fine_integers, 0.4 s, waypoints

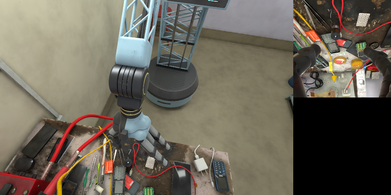R 1002 -60 135, 34 6 -94, 0 100 7, 85, tips 0 -55 176, 30 123 159, 0 54 178, -30 123 159. Camera 1128 21 681, -54 -13 -83, -25 97 1
100175,-5953,13539,130,27898,925,8520,0,-5492,17615,3034,12277,15878,0,5358,17839,-3034,12278,15878

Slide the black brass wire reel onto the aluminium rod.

97634,-4908,16086,126,27977,950,9076,0,-5839,17610,3034,12440,15706,0,5624,17831,-3034,12440,15706
